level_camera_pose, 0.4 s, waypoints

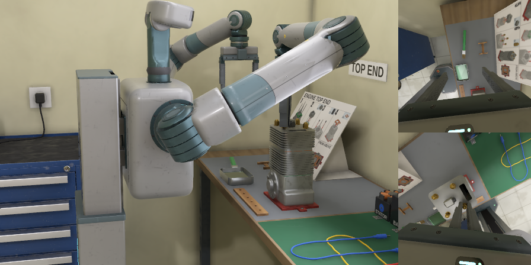R 260 309 1619, 0 100 0, -43 0 -90, 13. L 144 263 1969, 0 100 0, 98 0 22, 108. Base. Camera 1428, 0 21 98, 100 0 0
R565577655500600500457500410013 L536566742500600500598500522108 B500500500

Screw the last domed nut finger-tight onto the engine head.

R565578655500600501400500498000
